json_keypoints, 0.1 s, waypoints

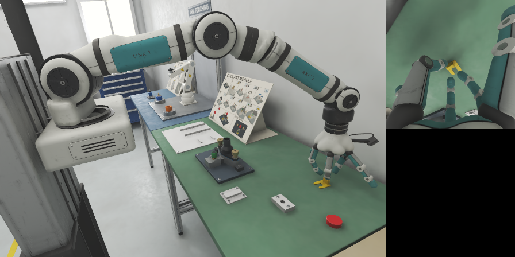R 743 -176 43, 0 0 -100, -100 3 0, 32, tips 0 -24 147, 113 -37 129, 14 19 146, -14 20 146, -111 -36 131. Base. Camera 161 -628 515, 27 88 -40, 94 -33 -11
{"arm": {"points": [743.1, -176.1, 163.4, 769.3, -177.0, 43.5, 717.6, -175.3, 43.3], "thumb": [0.0, -24.1, 146.8], "index": [112.6, -36.6, 129.2], "middle": [13.7, 19.1, 146.4], "ring": [-13.9, 19.7, 146.2], "little": [-111.1, -36.1, 130.9]}, "base": [0.0, 0.0, 0.000]}

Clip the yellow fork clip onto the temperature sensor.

{"arm": {"points": [743.0, -177.0, 163.5, 769.3, -177.0, 43.6, 717.7, -175.6, 43.4], "thumb": [0.0, -23.8, 146.7], "index": [112.1, -35.9, 129.7], "ring": [-13.9, 19.8, 146.2], "little": [-113.2, -36.7, 128.8]}, "base": [-0.2, 0.0, 0.000]}
